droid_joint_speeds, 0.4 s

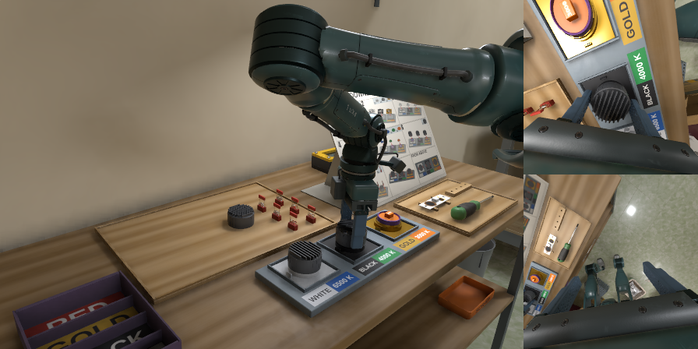R joints 117 36 -92 105 -65 97 -109, 399 -119 312, 0 0 -100, 0 -100 0, 110. L joints 46 107 -77 136 -104 61 134, 228 401 49, 0 0 -100, -99 -17 0, 66. Torso joints 398. Base. Camera -494 521 447, 93 7 -37, 8 -100 1

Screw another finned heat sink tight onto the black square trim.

[0.00, 0.00, 0.00, 0.00, 0.00, 0.00, 0.00, 0.00, 0.14, -0.01, -0.12, 0.00, -0.02, 0.04, 0.41, 0.40, 0.001, 0.000, 0.000, 0.000]
